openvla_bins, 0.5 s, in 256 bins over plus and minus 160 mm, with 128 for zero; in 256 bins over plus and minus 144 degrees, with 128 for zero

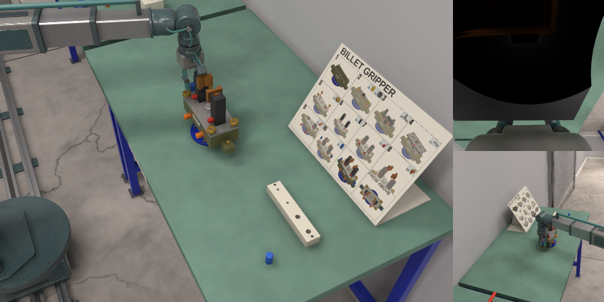R -107 -205 1481, 0 69 72, -90 32 -31, 17. Base. Camera 1027, 0 -69 -73

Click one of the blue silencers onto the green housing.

128 134 134 128 128 128 0 128 128 128
